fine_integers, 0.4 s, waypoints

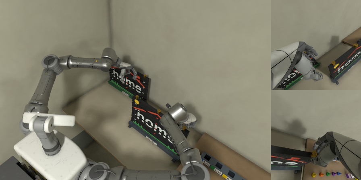R 641 -401 332, 0 0 -100, 87 -50 0, 28, tips 15 29 134, 26 73 135, 6 73 135, -11 43 71. L 702 54 429, -9 -24 -97, -94 34 0, 68, tips 12 -9 134, 26 -93 136, 7 -93 136, -11 -44 71. Base. Camera -131 -519 1270, 62 39 -68, 56 -83 4
64144,-40106,33219,-27169,-15681,16,2787,1498,2857,13374,2594,7258,13522,629,7271,13504,-1067,4335,7121,70225,5399,42915,16773,-23915,2198,6840,1169,-867,13423,2563,-9315,13568,667,-9340,13550,-1081,-4389,7071,0,0,0

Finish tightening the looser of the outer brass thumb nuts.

64029,-41145,36184,-27182,-15686,24,3272,1398,2457,13374,2594,7657,13522,729,7670,13504,-1066,4336,7134,70216,5408,42923,16772,-23913,2202,6871,1115,-856,13416,2559,-9334,13568,663,-9359,13553,-1085,-4421,7028,-1,-4,-5
